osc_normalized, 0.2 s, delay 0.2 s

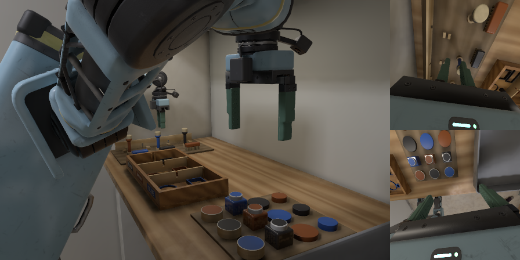R 313 -389 261, 0 0 -100, 0 -100 0, 110. L 533 469 120, 0 0 -100, -12 -99 0, 24. Base. Camera -34 -759 358, 51 84 -19, 85 -52 -4

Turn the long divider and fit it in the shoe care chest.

[0.000, 0.000, 0.000, 0.000, 0.000, 0.000, -1.00, 0.094, 0.173, -0.129, 0.000, 0.000, 0.000, 0.56, 0.000, 0.000, 0.000]
